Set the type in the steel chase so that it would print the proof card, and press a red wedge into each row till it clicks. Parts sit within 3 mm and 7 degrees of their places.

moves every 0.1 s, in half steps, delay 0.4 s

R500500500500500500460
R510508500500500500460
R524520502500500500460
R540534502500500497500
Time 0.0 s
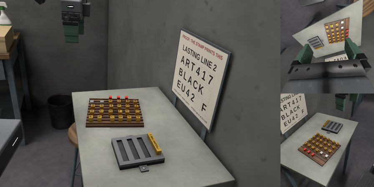C527 R453552431500600499494501600094e386505380

R551544501501500494460
R561552501501498492460
R572560502502498486460
R578564503501498482464
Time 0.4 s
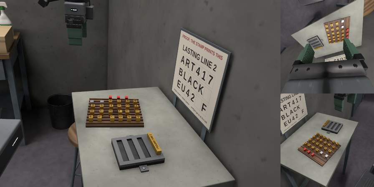C527 R457554431500600499494501600081e388505381

R580564502503498480500
R581564503503498478500
R581566503503498475500
R581566503502498476500
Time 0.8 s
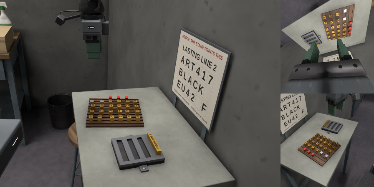C527 R471566432508600500493500600051e395507385

R580564502503496478500
R579566505503496480500
R576568504501498482500
R568572503501500484500
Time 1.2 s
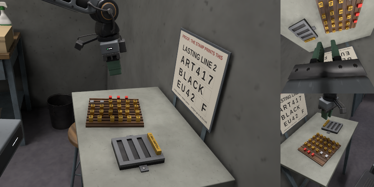C527 R485578432521598502492500600023e404510389

R554574501501500489500
R538570501
R523562500
R511548501
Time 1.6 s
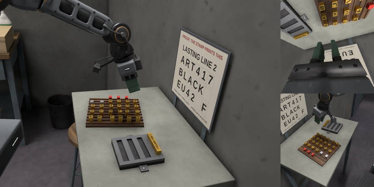C527 R504595433535593504489500599023e415516394

R503534500
R500518500
hold
R500500500
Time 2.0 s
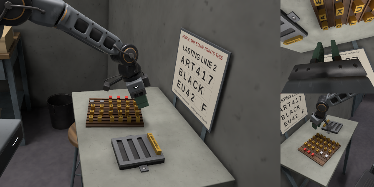C527 R511609433538592504489500599023e424523397

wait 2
R500514500
R500530503500498500500
R500536503
R500532500
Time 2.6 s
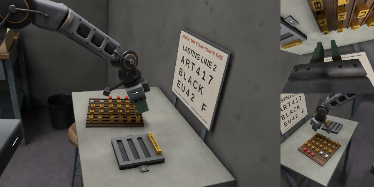C527 R511612433539592504489500599023e425525398

R500524500
R500518500
R500510500
hold
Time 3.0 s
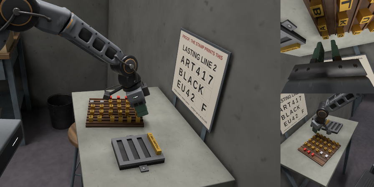C527 R511616433538592504488500599023e427527399

hold
R500500500
R500500500500500500477
hold
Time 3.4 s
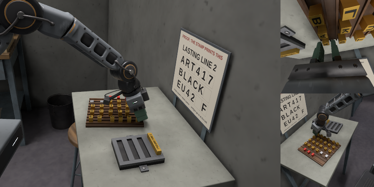C527 R511621433538592505488500599023e428528400

hold
hold
hold
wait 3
R500484500
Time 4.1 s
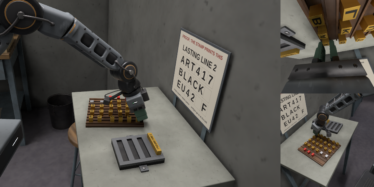C527 R511621433538592505488500599016e429528400

R500470500500498500500
R500462500497486502500
R500466497495472506500
R501472489493464508500
R503480480496464508500
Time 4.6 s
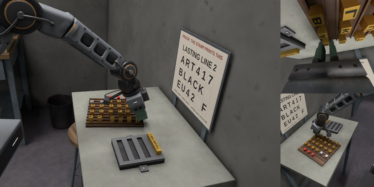C527 R511620433538592505488500599015e428528399

R505486474496464508500
R505490471495464506500
R504494469496462505500
R504496469496462505500
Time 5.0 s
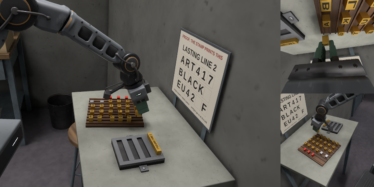C527 R511613433534594508472502596015e427526397

R503498468498464504500
R503500468498464504500
R503498468498462504500
R503498468499462506500
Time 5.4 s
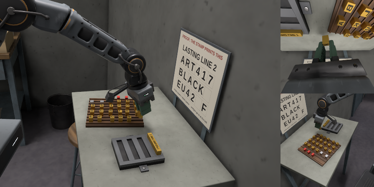C527 R512611427526596513447503585015e428525393

R502500466501464504500
R503500468501464502500
R500500467501462502500
R500498467502462503500
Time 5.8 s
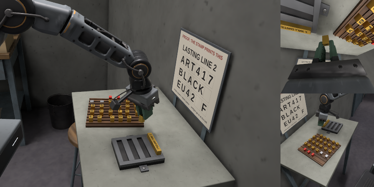C527 R513611420519596518426502567015e430526389

R502498466504462502500
R502498466506464501500
R500498464504464499500
R502498463504464499500
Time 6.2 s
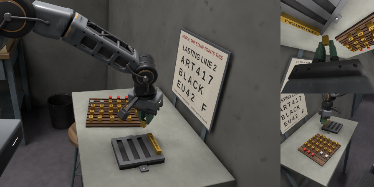C527 R513611413511597523411499545015e432527386

R502498463507464500500
R500498464507464500500
R499500463509464498500
R500500464509464498500
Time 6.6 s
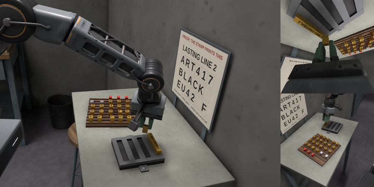C527 R513610406503596529402497519015e434529382

R502504463509464498500
R502506463508466497500
R502510473506478498500
R502514483
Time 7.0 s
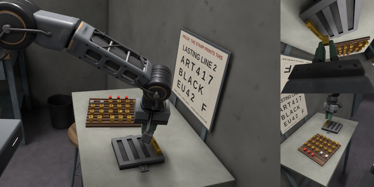C527 R513610398495594534400497492015e437531377

R501512494
hold
hold
R500498500
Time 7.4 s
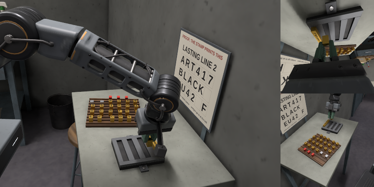C527 R513611391488592537405500470015e440535373

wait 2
R499516498
R496532498498502501500
R498536497
R500526497
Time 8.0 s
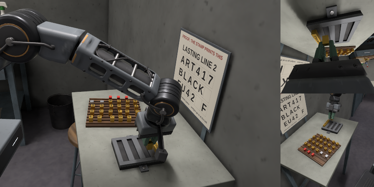C527 R513613390488592537405500470015e441536373

R500518497
R500514497
R500508497
hold
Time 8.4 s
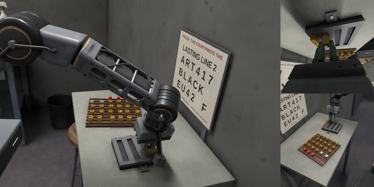C527 R513618390488592537404499471015e442537373

hold
R500500500500500500510
R500500500500500500508
hold
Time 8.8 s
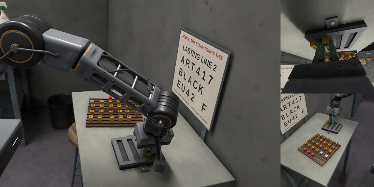C527 R513621389488592537404499471015e443538373

hold
hold
hold
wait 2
R497480502
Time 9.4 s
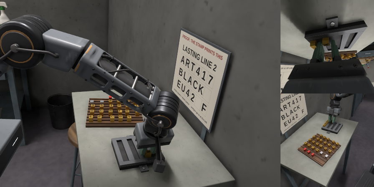C527 R513621389488592537404499471023e443538373

R493462508500504500500
R483462521496516501500
R474478532492530503500
R470488540490536503500
R468494540490538503500
R466498541491540502500
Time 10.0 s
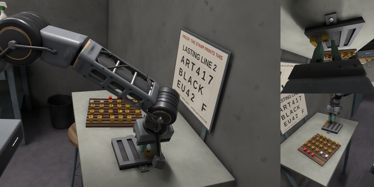C527 R512617390488592537404499472023e441536373

R468500540493540500500
R469500539493540500500
R468502540493540500500
R468500540494538499500
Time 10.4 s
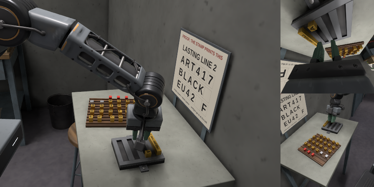C527 R507614397495594533400496496023e434528377

R466500538496538498500
R468500537496540498500
R465500537497540500500
R467500536499540498500
